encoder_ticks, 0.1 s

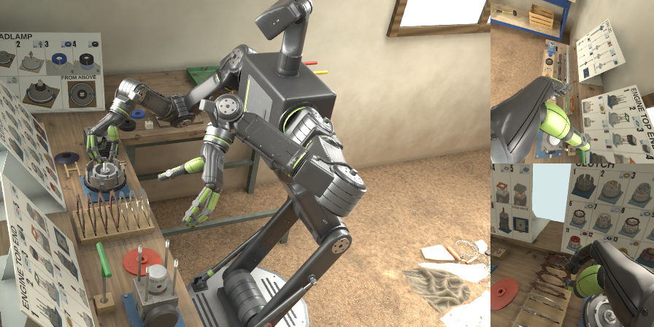R joints 30 25 -19 113 43 -79 48, 516 -100 199, 2 58 -82, 100 -1 1, 13, tips 15 33 124, 24 61 126, 6 61 125, -10 40 66, -21 39 60. L joints 121 69 -94 122 -118 108 -15, 475 389 430, 79 -3 -61, 19 -94 29, 96, tips 15 12 123, 21 -106 124, 4 -106 125, -13 -107 122, -28 -104 102. Torso joints 440. Base. Camera 808 1262 1186, -40 -72 -57, -91 40 14
2391,2334,1828,3329,2533,1151,2589,13,15,33,124,24,61,126,6,61,125,-10,40,66,-21,39,60,3425,2838,979,3430,704,3278,1878,96,15,12,123,21,-106,124,4,-106,125,-13,-107,122,-28,-104,102,440,0,0,2048

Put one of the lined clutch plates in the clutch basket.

2352,2331,1811,3314,2516,1179,2574,13,15,32,125,25,62,126,6,60,125,-10,41,65,-21,39,59,3425,2838,979,3430,704,3278,1878,96,15,12,123,21,-106,124,4,-106,125,-13,-107,122,-28,-104,102,440,0,0,2048
